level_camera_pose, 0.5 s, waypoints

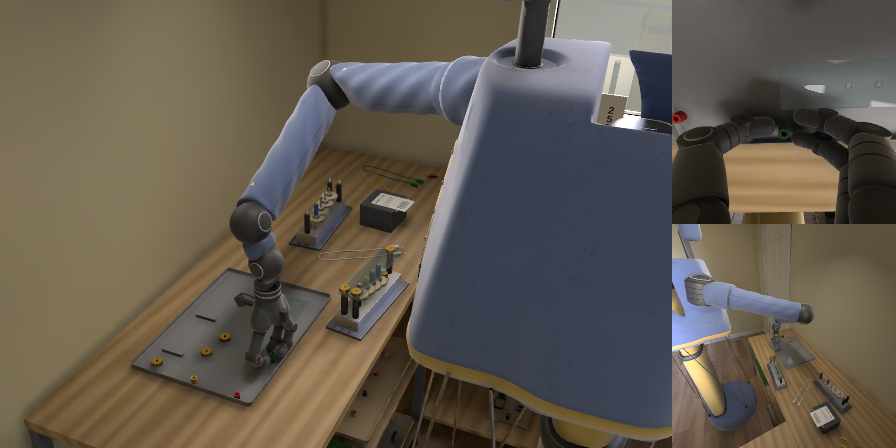R -145 1113 1295, 0 100 -1, 49 1 87, 20, tips 0 -22 159, 15 20 160, -15 21 161. Base. Camera 1127, 0 50 87, 100 -1 0
R464778574500600499549501587020t500500500i500500500m500500500 B500500500

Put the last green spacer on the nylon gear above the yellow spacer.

R464778574500600499549501587004t500507500i500491500m500490500
